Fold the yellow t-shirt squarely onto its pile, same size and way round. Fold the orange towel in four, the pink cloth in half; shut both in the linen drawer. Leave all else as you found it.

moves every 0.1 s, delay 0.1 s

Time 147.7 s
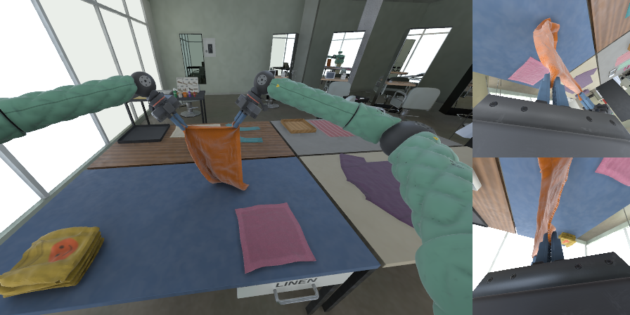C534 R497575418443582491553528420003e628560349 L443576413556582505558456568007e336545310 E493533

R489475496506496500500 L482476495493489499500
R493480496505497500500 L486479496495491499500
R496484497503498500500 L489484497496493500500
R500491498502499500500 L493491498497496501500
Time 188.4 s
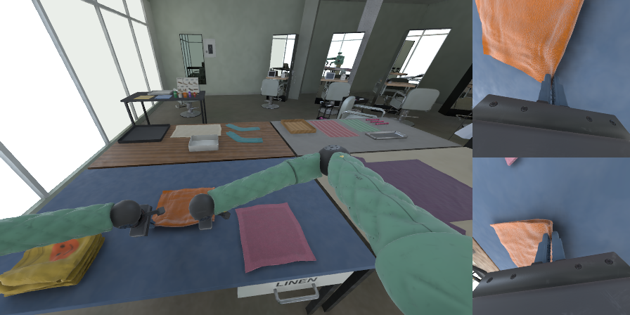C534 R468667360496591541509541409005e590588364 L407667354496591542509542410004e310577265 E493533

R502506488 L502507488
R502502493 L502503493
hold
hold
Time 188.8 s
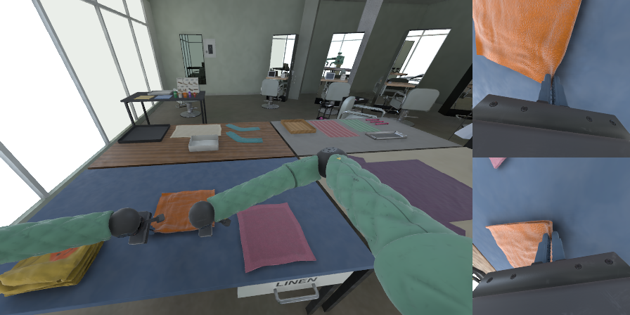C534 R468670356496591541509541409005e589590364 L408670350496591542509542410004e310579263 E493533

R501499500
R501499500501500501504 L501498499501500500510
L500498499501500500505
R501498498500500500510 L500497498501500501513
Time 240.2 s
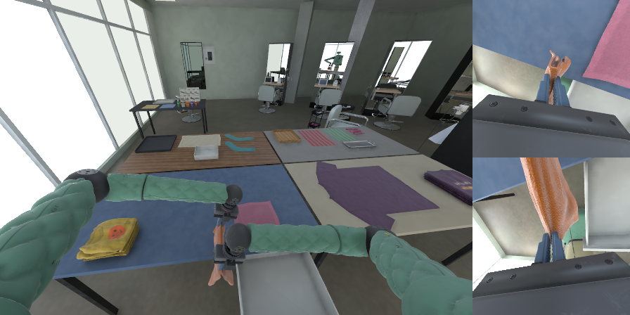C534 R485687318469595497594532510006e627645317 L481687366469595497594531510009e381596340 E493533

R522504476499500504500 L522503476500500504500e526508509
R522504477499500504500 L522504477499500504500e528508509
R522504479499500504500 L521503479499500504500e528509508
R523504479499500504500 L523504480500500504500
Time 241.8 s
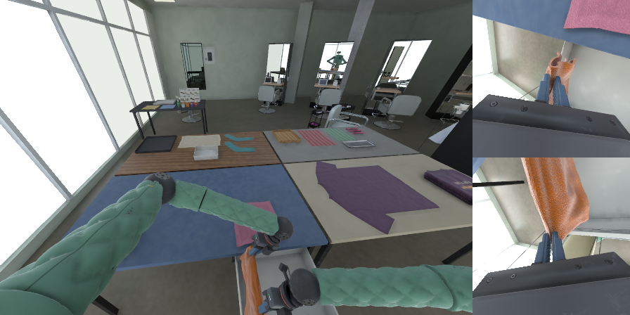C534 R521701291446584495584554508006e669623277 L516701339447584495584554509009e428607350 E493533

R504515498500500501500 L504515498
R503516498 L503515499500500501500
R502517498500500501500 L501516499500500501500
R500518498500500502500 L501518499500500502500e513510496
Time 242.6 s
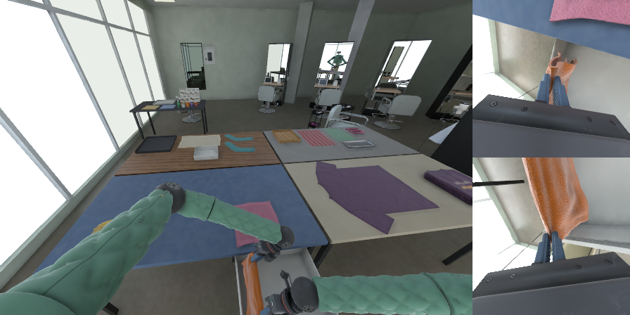C534 R523716291443582494582557508006e669626275 L519716339443582494582557509009e436616347 E493533

R499501498 L499500498
hold
hold
hold
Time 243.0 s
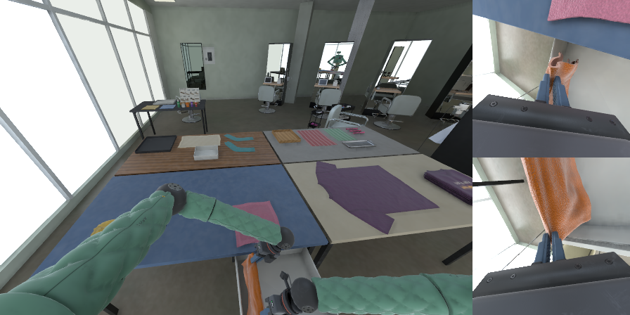C534 R523718291443582494581558508006e669626275 L519718339443582494581558509009e437617346 E493533

hold
hold
R498499498 L498499499
hold
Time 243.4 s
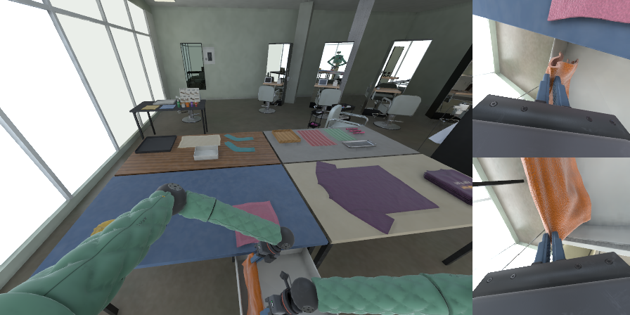C534 R523718291443582494581557508006e669626275 L519718339443582494581558509009e437617346 E493533

R498499498 L498499499
hold
hold
hold
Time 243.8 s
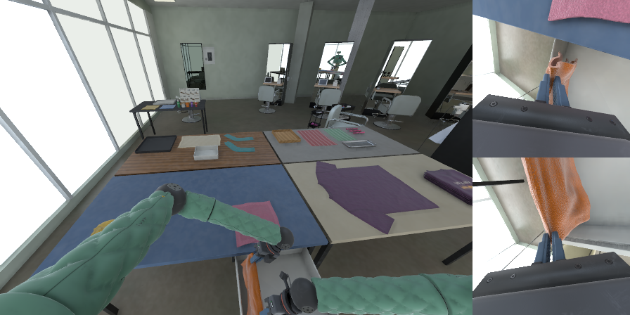C534 R523718291443582494581557508006e668627275 L518718339443582494581558509009e436617346 E493533

hold
hold
hold
hold
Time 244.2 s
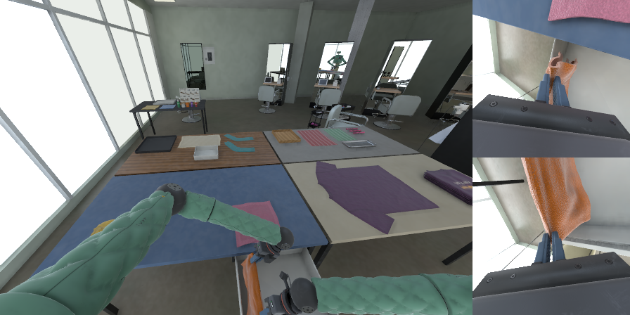C534 R523718291443582494581557508006e668627275 L518718339443582494581558509009e436617346 E493533

hold
hold
hold
hold
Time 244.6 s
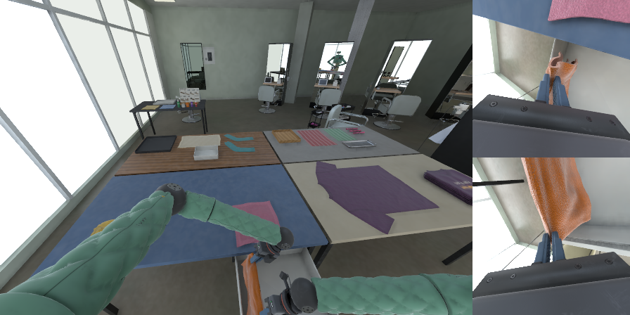C534 R523718291443582494581557508006e668627275 L518718339443582494581558509009e436617346 E493533

hold
hold
R497501498500500501500 L497500499500500501500
R494503498500500503500 L494502499500500502500
R492506499500500504500 L492505499500500504500
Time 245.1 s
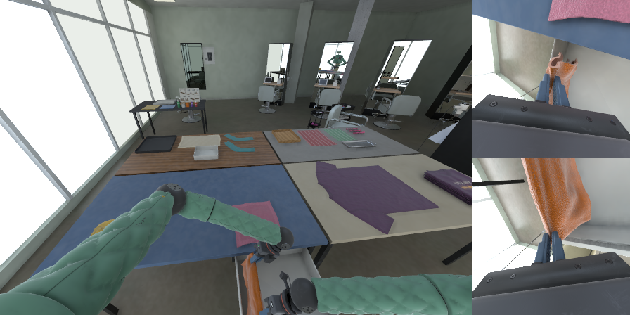C534 R522718291442582494581558508006e668627275 L518718339442581494581558509009e436617346 E493533

R491507499500500505500 L490507499500500505500
R492508499500499505500 L491508499500500505500
R493508499499499505500 L493508499500500505500
R494509499499500505500 L494508499499501506500
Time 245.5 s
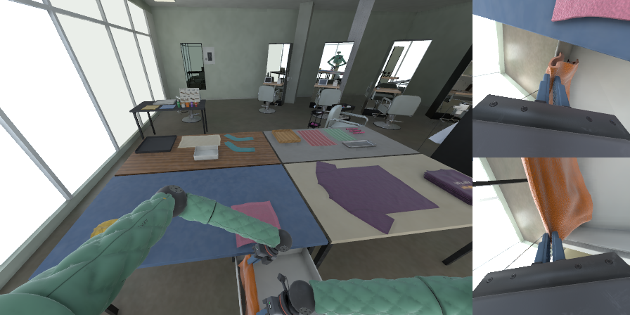C534 R519722291437577494577563508006e667630275 L514722339437578493577563509009e437619346 E493533

R496509499499500505500 L495508499499501506500
R497508498500500505500e498498509 L497508499500500505500
R498508499500500504500e498498509 L498508499500500504500
R499509499e498499507 L500508499
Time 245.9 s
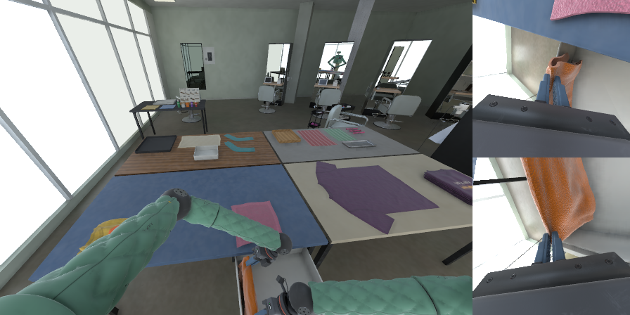C534 R518726291431572493572569508006e666631276 L512726339431572493572569508008e441622344 E493533

R501509498500500501500 L501509500500500501500
R502509498 L503510499
R504510499 L504510499
R505509500 L505508500
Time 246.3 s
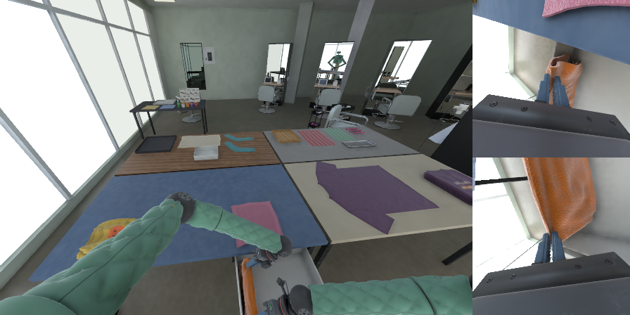C534 R518731291429570493570571508006e665631277 L513731339430571493570571508008e445625342 E493533

R506507500 L505507501e514504497
R506506499 L506506500
R506505499 L507504500
R507503499 L508503500
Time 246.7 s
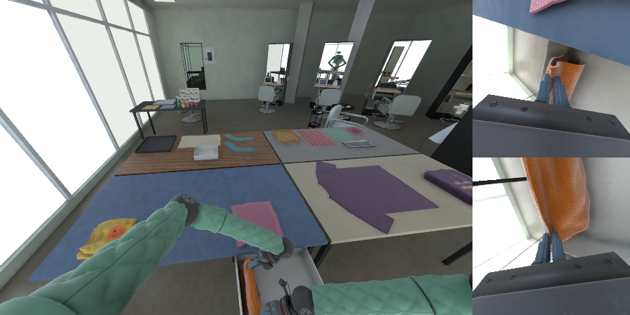C534 R521735292429570493570571508006e665631277 L516735339430571493570571508008e449627341 E493533

R509503499 L509503500
R510503499 L510503500
R510502500 L511502500
R510502500 L510502501
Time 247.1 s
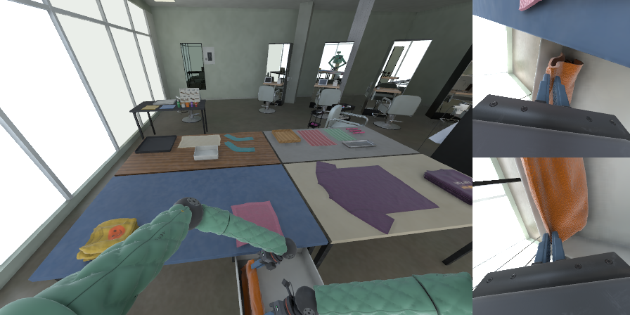C534 R525737292429570493570571508006e666628278 L520737340430571493570571507008e453629339 E493533

R510503499 L510502501
R508503500500500499500 L510503500
R508503499 L509503500501500499500
R508503498500500499500 L509503500
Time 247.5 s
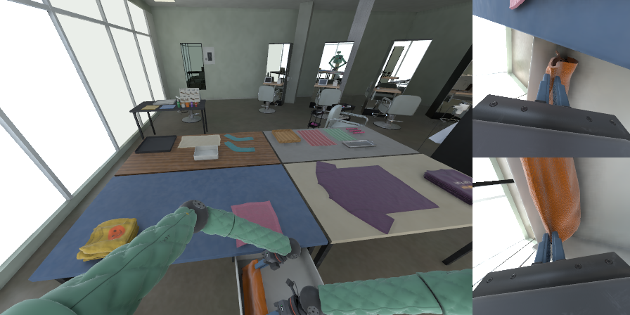C534 R530739293430571493570571508006e668625279 L525738340430571493570571508008e457630338 E493533

R508502499500500498500 L509503500500500499500e515502495
R509503499 L510503500500500498500
R508503499500500499500 L509502501
R506502499501500499500 L507502500500500499500
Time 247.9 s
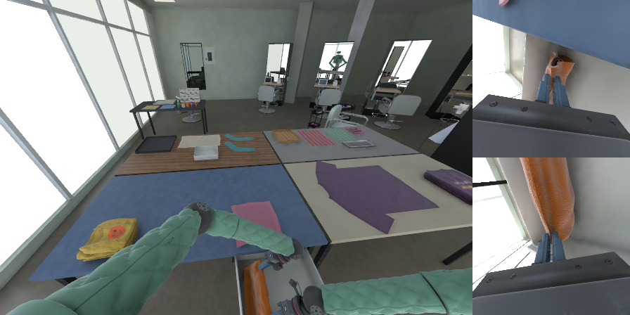C534 R534741293431572493572569507006e669623279 L529740341431572493572569508008e461631336 E493533

R503501499 L504501500
R501500499500499499500
L500499499
hold
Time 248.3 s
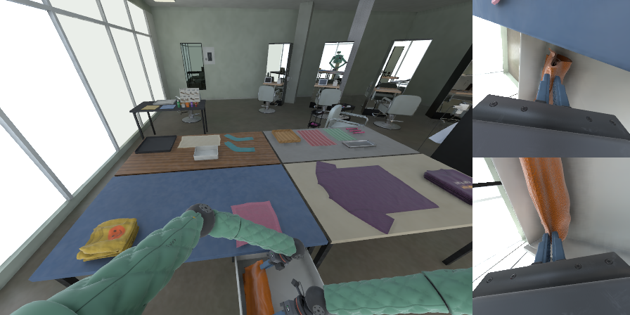C534 R537742294432573493572568508006e669622279 L532741341432573493572568508008e463632335 E493533

R498498497
hold
R500499498 L501499499501500499500
R502501498500501499500 L503501500
R504503499500501498500 L505503500500501498500
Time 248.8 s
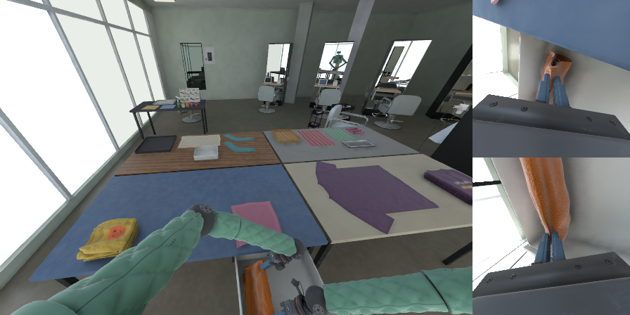C534 R537742294432573493573568508006e669621279 L532742341432573493573568508008e463632335 E493533

R505504499501500497500 L507504500500501497500
R506504499501500497500 L508504500501500497500
R506504498500500497500 L507504499501500497500
R506505499500500497500 L507505500500500497500
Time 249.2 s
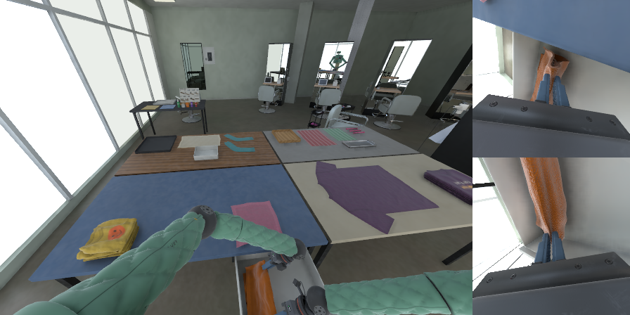C534 R540744294435575494575566508006e670622277 L535744342435576494575565508008e465633334 E493533

R506505499500500497500 L507505501500500497500
R506505499501500497500 L507505500501500497500
R506505499501500496500 L507505500501500496500
R506505499500500496500 L507505500500500496500
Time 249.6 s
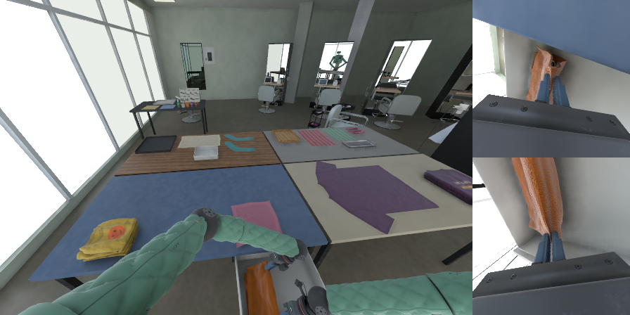C534 R543747294438578494578562508006e670622276 L539747342438578494578562508008e466635332 E493533

R506505499500500497500 L506505500500500497500e507509492
R506506499500500497500 L506506500501500496500e506513491
R506506499501500496500 L506506500501501496500e504513490
R505505499501500496500 L506505500501501496500
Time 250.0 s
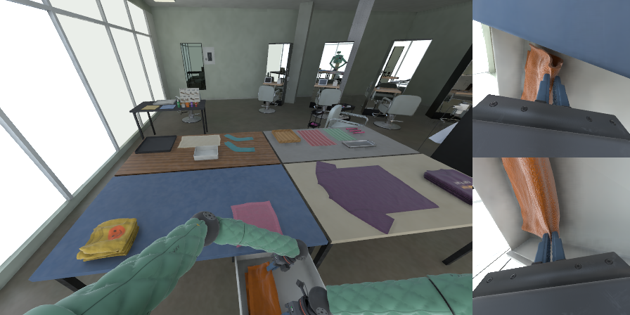C534 R547750294442581494581558508006e670622276 L542750342442581494581558509008e467638330 E493533

R506506499500500496500 L506506500501500496500
R506506499500500496500 L506506500501500496500
R505506499501500496500 L506506500501500496500
R505507499501500496500 L506506500501500496500
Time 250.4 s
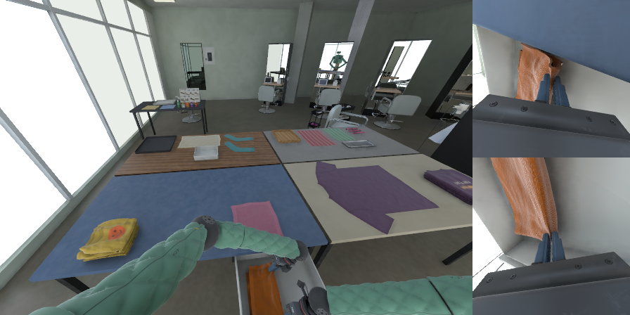C534 R550753295447584495584554509006e670623275 L545753343447584495584554509008e467641328 E493533

R505507500500500496500 L506506500500500496500
R504505499500500497500 L504505500500500496500
R502503499501500498500 L502503500
L501501499
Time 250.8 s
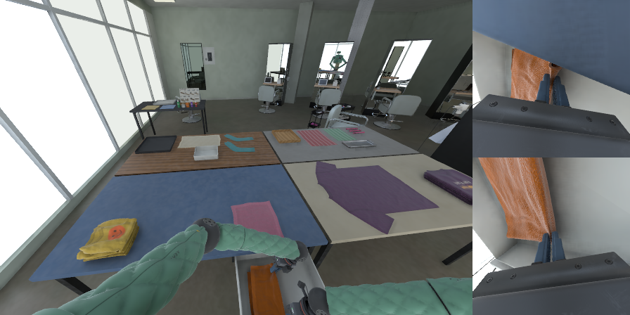C534 R552756295451587495587549509006e669625274 L547756343451587495587549509008e467643327 E493533

R500499498 L500499499501500499500
hold
hold
R499499499500500500504 L500498499500500500510
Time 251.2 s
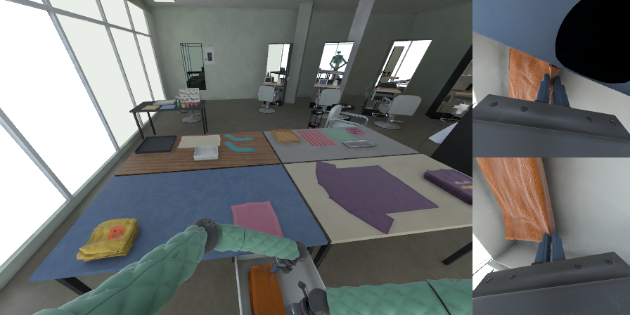C534 R553757295452587496587549509006e669625273 L548757343452588496587548509008e467643327 E493533

R499498499499500500513
L500498499499500500500
R500498499500499499510 L499498499499500500517
L499497499
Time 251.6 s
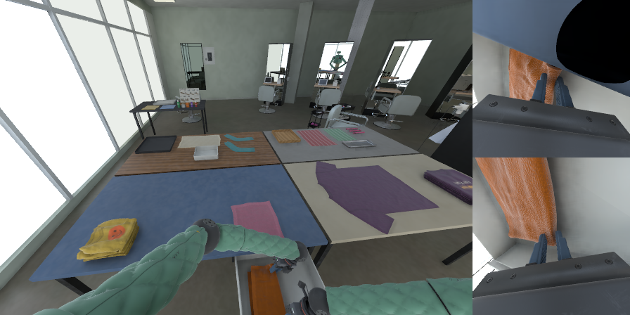C534 R553757295451587495587549508019e669625274 L548757343452588495587548509018e467643327 E493533

hold
hold
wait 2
R501497500 L502497499
R504495500 L504495499500499500503
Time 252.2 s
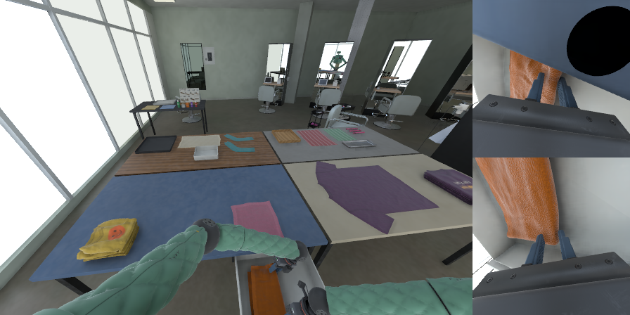C534 R553757295452588495587548509028e669625274 L548757343452587495587548509028e467643327 E493533

R506492500e504489506 L506492500
R507489499500500500503 L507489500501500500500
R507486500 L507486500
R506484500500500500505 L506484500e509492502
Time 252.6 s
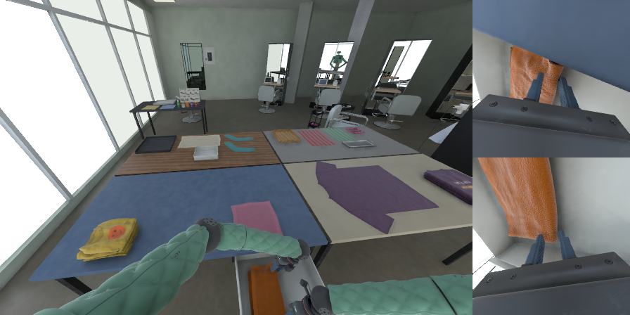C534 R556754296452588495587548509028e671621274 L551754343452587495587549509031e469642327 E493533

R503482500500500498500 L504482500500500498500e503491505
R503479499501500496507 L503478500501500496505e495491508
R502475498501500494500 L501475500501500493500e486491511
R501471499501500491503 L501471499501500491500e481489512
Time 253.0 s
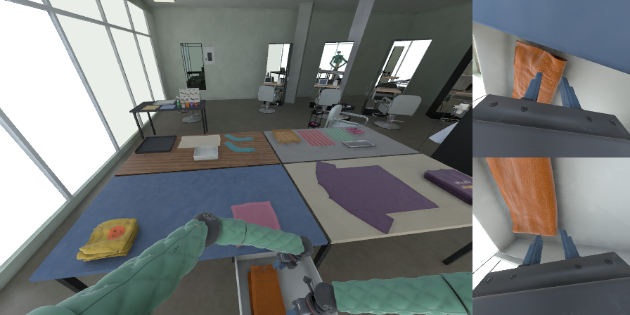C534 R558748296454589495588546509035e674615273 L553748344454588495588547510036e467638331 E493533

R501468500501500490500 L500468500501500491500e479488512
R500467500501500490500 L501466500501500491505e480488512
R500468500501500491500 L500467501501500491500e479488511
R499469502501500491505 L499468502501500491503e479489509
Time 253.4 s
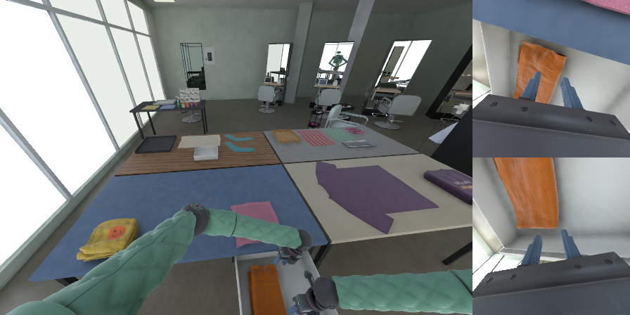C534 R559735296465594496593535510038e677610272 L554735344465594497593535510041e456632337 E493533

R495470506501500491500 L495469506501500491500e477489509
R491471509501500491503 L492471509501500491503e475489508
R487471514501500491500 L487471514501499491500e472488508
R485472517501500491500 L485472517501499492500
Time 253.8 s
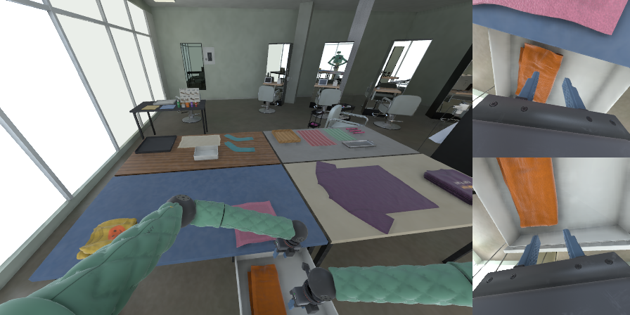C534 R557720299480598498597520510046e676609275 L552720347480598499597520510047e443626342 E493533

R486478514501500493500 L486478515500500494500
R489483510501500495500 L490483511500500495500
R495491505 L496491504
L498496500501500499500
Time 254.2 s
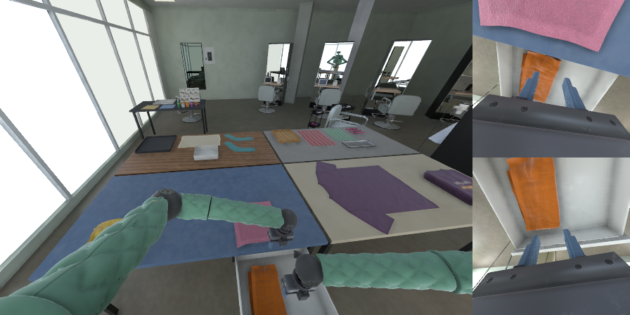C534 R553711305491600499599510510046e673613281 L548711353490600499599510511047e432622344 E493533

hold
hold
R502499500500500499500 L494503497502500500495
R507498501500500498500 L488508494504500499483
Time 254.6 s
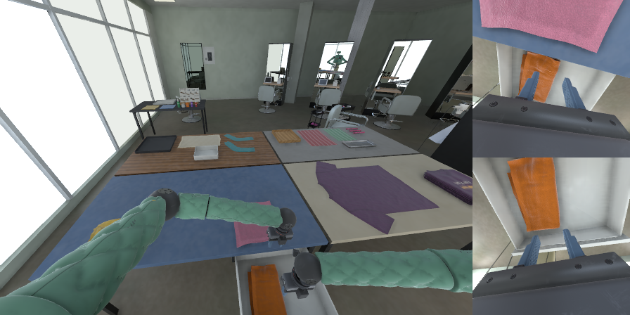C534 R552710306491600499599509510046e672613282 L547710353491600500599509511047e430621344 E493533

R512497503501500497500 L483513491506501499500
R515496503501500497500 L480516489508501499483e486505496
R516496503500500497500 L480519488510500498500e486506496
R516496504500500497500 L481519490510500498490
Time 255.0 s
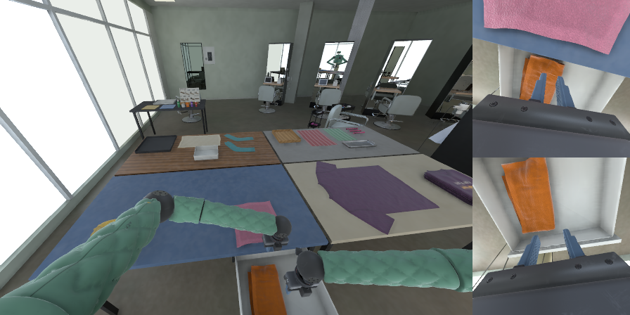C534 R558710307494600500599506510046e674610280 L541716350493599508599507511018e424623343 E493533

R516496504501500497500 L482519492509501498500
R515496504501500497500 L484519493509501498494
R514496504 L485520495509500499500
R513496505500500498500 L487520497509500500500e499509494
